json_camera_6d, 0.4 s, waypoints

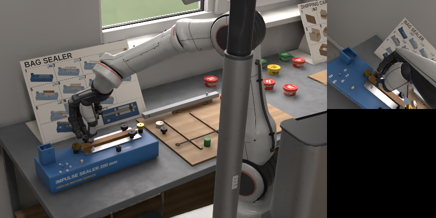R -247 82 1522, 1 88 47, -66 -34 67, 24, tips 22 44 176, 33 89 178, 9 90 178, -14 57 94, -30 55 84. Base. Camera 887, 1 -88 -47
{"arm": {"position": [-0.247, 0.082, 1.522], "rotation": [-0.749, 0.316, -0.583, -0.663, -0.342, 0.666], "gripper": 0.024, "thumb": [0.022, 0.044, 0.176], "index": [0.033, 0.089, 0.178], "middle": [0.009, 0.090, 0.178], "ring": [-0.014, 0.057, 0.094], "little": [-0.030, 0.055, 0.084]}, "base": [0.000, 0.000, 0.000]}

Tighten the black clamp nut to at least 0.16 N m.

{"arm": {"position": [-0.246, 0.080, 1.523], "rotation": [-0.541, 0.387, -0.746, -0.841, -0.253, 0.479], "gripper": 0.024, "thumb": [0.021, 0.044, 0.176], "index": [0.033, 0.089, 0.178], "middle": [0.009, 0.089, 0.178], "ring": [-0.014, 0.057, 0.094], "little": [-0.030, 0.055, 0.084]}, "base": [0.000, 0.000, 0.000]}
